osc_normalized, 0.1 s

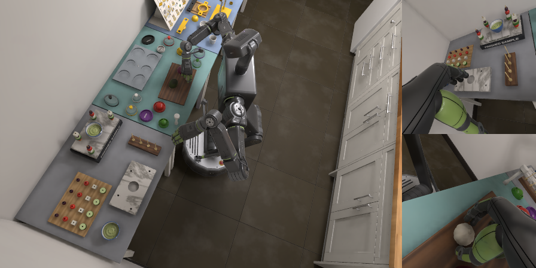R 274 -241 37, -2 1 -100, -17 99 1, 47, tips 15 16 124, 23 77 125, 6 78 126, -10 40 66, -22 39 60. L 292 368 387, 0 -1 -100, -98 -19 0, 96, tips 15 12 123, 21 -106 124, 4 -106 125, -13 -107 122, -28 -104 102. Base. Camera 354 901 1593, -10 -41 -91, -99 -2 12

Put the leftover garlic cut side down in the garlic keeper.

[-0.003, -0.003, -0.005, 0.000, 0.001, 0.014, 0.22, 0.000, 0.000, 0.000, 0.000, 0.000, 0.000, 0.000, 0.000, 0.000, 0.000, 0.000, 0.000, 0.000, 0.000, 0.000, 0.000, 0.000, 0.000, 0.000, 0.000, 0.000, -1.00, 0.000, 0.000, 0.000, 0.000, 0.000, 0.000, 0.000, 0.000, 0.000, 0.000, 0.000, 0.000, 0.000, 0.000, 0.000, 0.000, 0.000, 0.000]
